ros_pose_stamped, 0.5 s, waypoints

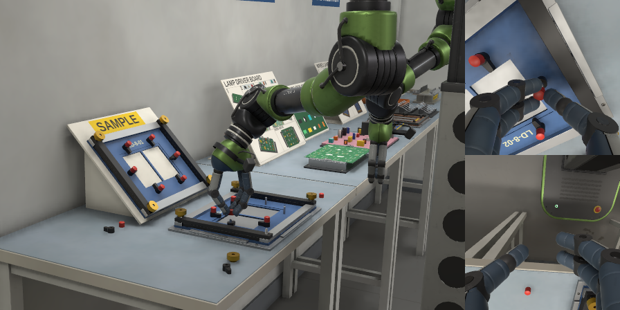R 122 -227 82, 0 0 -100, -17 98 0, 30, tips 0 -24 146, 12 23 147, -12 23 147. L 361 118 50, 0 0 -100, 61 79 0, 2, tips 0 10 145, 12 -9 147, -12 -10 147. Base. Camera -228 1308 468, 43 -88 -22, -89 -45 3
right_pose: {position: {x: 0.1221, y: -0.2273, z: 0.0816}, orientation: {x: 0.087, y: -0.996, z: 0.000, w: 0.001}}
right_gripper: {position: 0.0299}
right_thumb: {thumb_x: 0.0000, thumb_y: -0.0240, thumb_z: 0.1456}
right_index: {index_x: 0.0115, index_y: 0.0232, index_z: 0.1469}
right_middle: {middle_x: -0.0115, middle_y: 0.0227, middle_z: 0.1467}
left_pose: {position: {x: 0.3609, y: 0.1185, z: 0.0499}, orientation: {x: -0.325, y: -0.946, z: -0.001, w: 0.000}}
left_gripper: {position: 0.0020}
left_thumb: {thumb_x: 0.0000, thumb_y: 0.0098, thumb_z: 0.1454}
left_index: {index_x: 0.0115, index_y: -0.0092, index_z: 0.1471}
left_middle: {middle_x: -0.0115, middle_y: -0.0096, middle_z: 0.1470}
base: {forward: 0.0000, left: 0.0000, turn_left: 0.000}

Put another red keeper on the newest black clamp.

right_pose: {position: {x: 0.1223, y: -0.2273, z: 0.0815}, orientation: {x: 0.087, y: -0.996, z: 0.000, w: 0.001}}
right_gripper: {position: 0.0297}
right_thumb: {thumb_x: 0.0000, thumb_y: -0.0241, thumb_z: 0.1456}
right_index: {index_x: 0.0115, index_y: 0.0233, index_z: 0.1468}
right_middle: {middle_x: -0.0115, middle_y: 0.0228, middle_z: 0.1467}
left_pose: {position: {x: 0.3612, y: 0.1207, z: 0.0399}, orientation: {x: -0.325, y: -0.946, z: -0.001, w: 0.000}}
left_gripper: {position: 0.0000}
left_thumb: {thumb_x: 0.0000, thumb_y: 0.0060, thumb_z: 0.1439}
left_index: {index_x: 0.0115, index_y: -0.0060, index_z: 0.1455}
left_middle: {middle_x: -0.0115, middle_y: -0.0069, middle_z: 0.1455}
base: {forward: 0.0000, left: 0.0001, turn_left: 0.000}
